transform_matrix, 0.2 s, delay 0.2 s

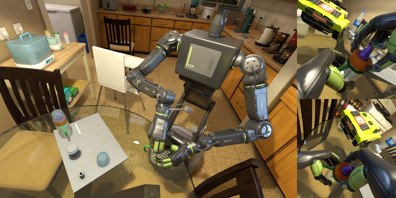R 506 38 127, 0 1 -100, 92 38 0, 48, tips 15 14 124, 24 77 126, 6 77 125, -10 43 56, -22 42 51. L 504 45 59, 24 -88 -42, -97 -26 -1, 53, tips 16 -13 124, 21 -81 126, 5 -81 126, -12 -78 122, -28 -76 109. Base. Camera 855 182 693, -65 -42 -64, -60 80 8
right matrix: -0.381 0.925 -0.002 0.506 0.925 0.381 0.009 0.038 0.009 0.002 -1.000 0.127; gripper: 0.048; thumb: 0.015 0.014 0.124; index: 0.024 0.077 0.126; middle: 0.006 0.077 0.125; ring: -0.010 0.043 0.056; little: -0.022 0.042 0.051
left matrix: 0.102 -0.966 0.236 0.504 -0.408 -0.257 -0.876 0.045 0.907 -0.007 -0.420 0.059; gripper: 0.053; thumb: 0.016 -0.013 0.124; index: 0.021 -0.081 0.126; middle: 0.005 -0.081 0.126; ring: -0.012 -0.078 0.122; little: -0.028 -0.076 0.109
base: 0.000 0.000 0.000

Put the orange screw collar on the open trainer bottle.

right matrix: 0.376 0.927 0.012 0.508 0.926 -0.376 0.013 0.039 0.016 0.006 -1.000 0.127; gripper: 0.033; thumb: 0.016 0.032 0.122; index: 0.023 0.068 0.124; middle: 0.006 0.066 0.122; ring: -0.011 0.043 0.056
left matrix: 0.106 -0.966 0.235 0.503 -0.410 -0.258 -0.875 0.046 0.906 -0.003 -0.423 0.057; gripper: 0.038; thumb: 0.014 -0.039 0.119; index: 0.020 -0.066 0.124; middle: 0.005 -0.073 0.124; ring: -0.012 -0.074 0.121; little: -0.028 -0.077 0.109
